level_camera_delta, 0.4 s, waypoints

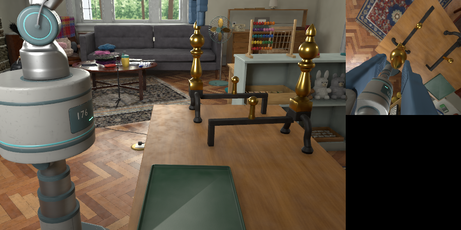R 101 67 1209, 0 100 0, 44 0 -90, 41. Base. Camera 439, 0 34 94, 100 0 0

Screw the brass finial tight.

R505425485500500499500 B501501500
